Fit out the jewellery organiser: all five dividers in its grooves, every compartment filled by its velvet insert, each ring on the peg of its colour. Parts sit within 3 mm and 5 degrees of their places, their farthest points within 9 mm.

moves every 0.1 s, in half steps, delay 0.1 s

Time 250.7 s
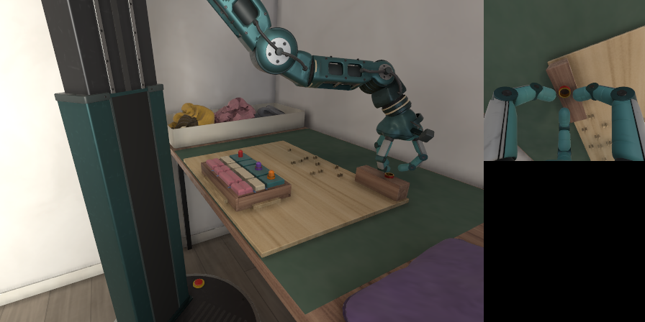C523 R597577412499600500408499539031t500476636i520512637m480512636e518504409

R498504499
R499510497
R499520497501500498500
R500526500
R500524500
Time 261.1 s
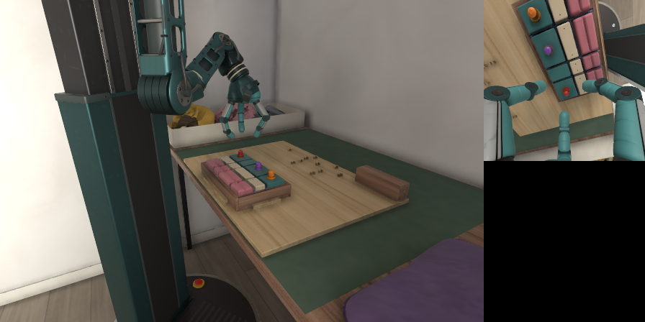C523 R501559443499600500408499539065t500459647i535520647m465520647e462522392

hold
hold
hold
hold
hold
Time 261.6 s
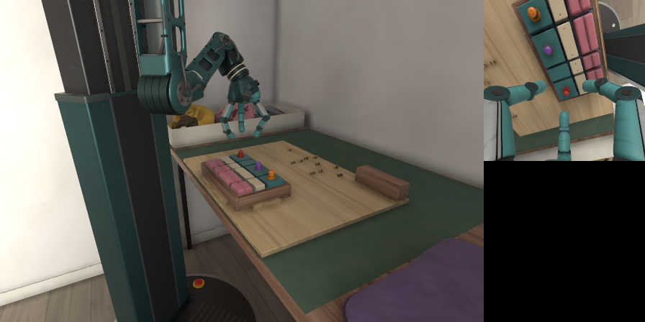C523 R501559443499600500408499539065t500459647i535520647m465520647e462522392

done
